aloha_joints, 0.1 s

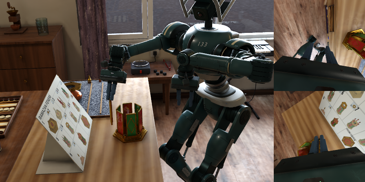R joints 76 23 -62 89 -117 79 -160, 585 -28 211, 44 35 -82, 62 -78 0, 7. L joints 112 55 -101 129 -75 88 -71, 338 192 197, 0 0 -100, 60 -80 0, 40. Torso joints 345. Base. Camera 1233 1194 880, -49 -76 -42, -83 56 -3
[1.961, 0.963, -1.757, 2.257, -1.314, 1.539, -1.231, 0.37, 1.326, 0.405, -1.086, 1.555, -2.033, 1.381, -2.789, 0.06, 0.345, 0.000, 0.000, 0.000]

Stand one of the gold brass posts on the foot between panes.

[1.960, 0.961, -1.757, 2.256, -1.314, 1.539, -1.230, 0.37, 1.336, 0.276, -1.121, 1.467, -2.057, 1.351, -2.801, 0.00, 0.345, 0.000, 0.000, 0.000]
